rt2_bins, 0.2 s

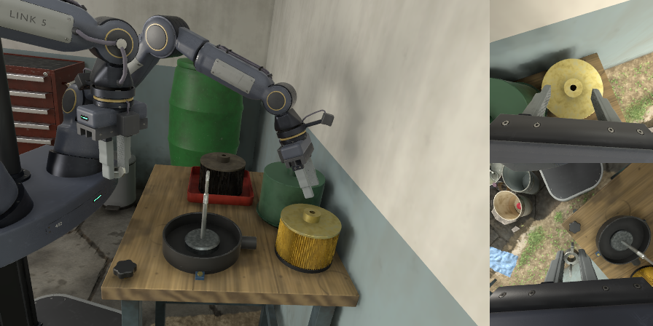R 363 -128 257, 0 0 -100, 30 96 0, 22. L 723 119 189, 49 -7 -87, -13 -99 0, 66. Base. Camera 691 -620 526, -17 91 -38, 97 23 12

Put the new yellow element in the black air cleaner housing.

0 128 128 128 128 128 128 255 136 121 128 128 128 128 102 128 128 128
